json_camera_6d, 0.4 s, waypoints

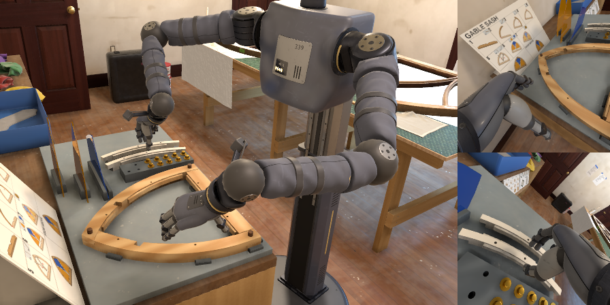R -284 -33 1459, -9 83 55, -51 -52 69, 38, tips 15 20 125, 24 73 125, 6 73 125, -9 40 66, -21 39 60. L -67 155 903, 5 64 76, 99 6 -11, 96, tips 15 12 123, 21 -106 124, 4 -106 125, -13 -107 122, -28 -104 102. Base. Camera 761, 3 -88 -47
{"right": {"position": [-0.284, -0.033, 1.459], "rotation": [-0.857, 0.219, -0.467, -0.508, -0.518, 0.689], "gripper": 0.038, "thumb": [0.015, 0.020, 0.125], "index": [0.024, 0.073, 0.125], "middle": [0.006, 0.073, 0.125], "ring": [-0.009, 0.040, 0.066], "little": [-0.021, 0.039, 0.060]}, "left": {"position": [-0.067, 0.155, 0.903], "rotation": [0.118, -0.763, 0.636, 0.992, 0.058, -0.114], "gripper": 0.096, "thumb": [0.015, 0.012, 0.123], "index": [0.021, -0.106, 0.124], "middle": [0.004, -0.106, 0.125], "ring": [-0.013, -0.107, 0.122], "little": [-0.028, -0.104, 0.102]}, "base": [0.000, 0.000, 0.000]}

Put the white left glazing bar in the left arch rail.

{"right": {"position": [-0.291, -0.035, 1.462], "rotation": [-0.878, 0.198, -0.435, -0.469, -0.533, 0.704], "gripper": 0.038, "thumb": [0.015, 0.020, 0.125], "index": [0.024, 0.073, 0.125], "middle": [0.006, 0.073, 0.125], "ring": [-0.009, 0.040, 0.066], "little": [-0.021, 0.039, 0.060]}, "left": {"position": [-0.067, 0.156, 0.903], "rotation": [0.118, -0.763, 0.635, 0.992, 0.058, -0.115], "gripper": 0.096, "thumb": [0.015, 0.012, 0.123], "index": [0.021, -0.106, 0.124], "middle": [0.004, -0.106, 0.125], "ring": [-0.013, -0.107, 0.122], "little": [-0.028, -0.104, 0.102]}, "base": [0.000, 0.000, -0.001]}
